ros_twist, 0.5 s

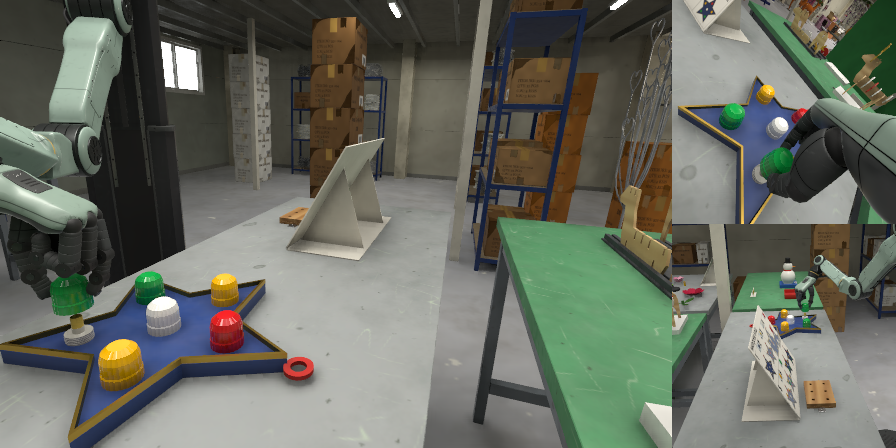R 669 22 105, 0 1 -100, 18 98 1, 23, tips 19 26 149, 20 82 150, 8 54 76, -13 52 68. Base. Camera 1209 192 330, -90 34 -28, 35 94 3

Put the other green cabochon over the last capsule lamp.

twist: {linear: {x: 0.001, y: 0.001, z: -0.033}, angular: {x: -0.01, y: 0.00, z: 0.01}}
gripper: {position: 0.008}
thumb: {thumb_x: 0.000, thumb_y: 0.000, thumb_z: 0.000}
index: {index_x: 0.000, index_y: 0.000, index_z: 0.000}
middle: {middle_x: 0.000, middle_y: 0.000, middle_z: 0.000}
ring: {ring_x: 0.000, ring_y: 0.000, ring_z: 0.000}
cmd_vel: {linear: {x: 0.000, y: 0.000}, angular: {z: 0.000}}
